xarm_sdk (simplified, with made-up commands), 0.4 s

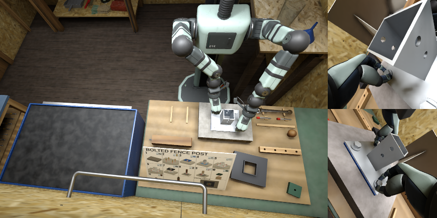R 456 7 92, -1 0 -100, 97 25 -1, 4, tips 8 28 104, 14 53 105, 6 37 56, -9 36 49. L 552 126 92, 0 0 -100, -95 32 0, 4, tips 17 -28 104, 13 -53 105, 6 -37 55, -8 -34 49. Base. Camera 889 -162 1136, -38 -12 -92, -10 99 -9
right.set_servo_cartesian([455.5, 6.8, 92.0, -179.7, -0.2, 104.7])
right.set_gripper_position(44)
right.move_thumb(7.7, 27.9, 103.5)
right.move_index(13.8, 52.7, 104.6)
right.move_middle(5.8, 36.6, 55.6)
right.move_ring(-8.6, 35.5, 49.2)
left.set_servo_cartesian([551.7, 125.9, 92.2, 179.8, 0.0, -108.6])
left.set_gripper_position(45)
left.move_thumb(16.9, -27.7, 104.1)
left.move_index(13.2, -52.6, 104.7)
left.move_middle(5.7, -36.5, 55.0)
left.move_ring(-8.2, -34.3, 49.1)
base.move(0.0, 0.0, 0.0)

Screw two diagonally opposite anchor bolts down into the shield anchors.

right.set_servo_cartesian([458.2, 6.4, 91.1, -180.3, 0.4, 60.6])
right.set_gripper_position(0)
right.move_thumb(13.9, 43.0, 98.8)
right.move_index(15.5, 38.9, 99.7)
right.move_middle(5.8, 37.6, 53.2)
right.move_ring(-8.5, 36.0, 47.8)
left.set_servo_cartesian([552.3, 125.8, 90.2, 179.9, -0.1, -152.4])
left.set_gripper_position(0)
left.move_thumb(14.9, -42.7, 98.1)
left.move_index(15.5, -39.1, 100.3)
left.move_middle(5.7, -37.5, 53.0)
left.move_ring(-8.2, -35.3, 47.1)
base.move(0.0, -0.1, 0.0)
